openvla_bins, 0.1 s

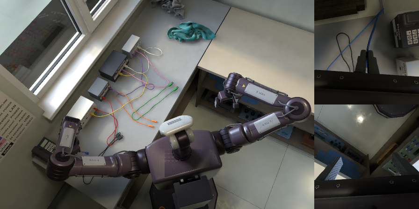R 389 -9 1440, 8 43 90, -97 24 -2, 110. L -478 279 1441, -19 66 73, -71 -60 36, 3. Base. Camera 1561, -8 -42 -90

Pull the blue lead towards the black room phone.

128 128 128 128 128 128 255 124 126 128 129 127 125 1 128 128 128
